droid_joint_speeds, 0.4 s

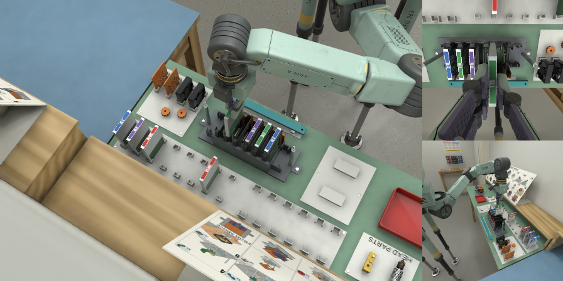R joints -35 115 65 104 59 105 109, 604 -175 222, 1 -1 -100, -15 -99 1, 9. Torso joints 594. Base. Camera 1029 35 1146, -33 -22 -92, -38 92 -9

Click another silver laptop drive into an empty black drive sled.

[-0.09, -0.06, -0.02, 0.15, 0.01, -0.04, -0.04, 1.00, 0.000, 0.000, 0.000, 0.000]
